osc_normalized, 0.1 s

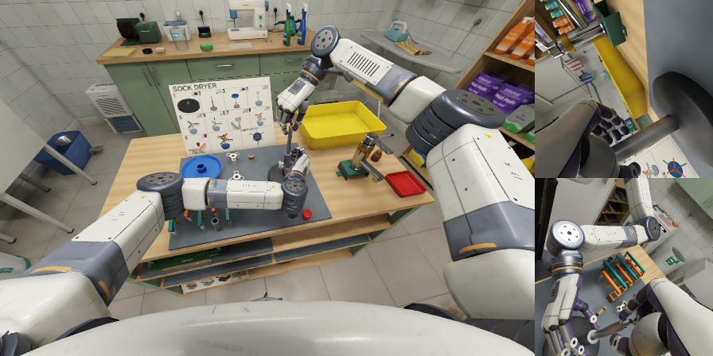R 594 -93 254, 0 1 -100, -52 85 1, 10, tips 15 29 124, 15 65 125, 7 44 74, -10 40 66, -22 39 59. L 589 -94 119, 86 41 -28, -41 91 7, 40, tips 15 -19 124, 21 -75 126, 4 -75 125, -13 -75 122, -28 -76 110. Camera 127 -2 595, 63 -2 -78, -4 -100 0

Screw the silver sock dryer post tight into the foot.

[0.000, -0.005, -0.001, 0.000, -0.005, 0.016, 0.79, 0.000, 0.000, 0.000, 0.000, 0.000, 0.000, 0.000, 0.000, 0.000, 0.000, 0.000, 0.000, 0.000, 0.000, 0.000, 0.000, 0.000, 0.000, 0.000, 0.000, 0.000, 0.15, 0.000, 0.000, 0.000, 0.000, 0.000, 0.000, 0.000, 0.000, 0.000, 0.000, 0.000, 0.000, 0.000, 0.000, 0.000]
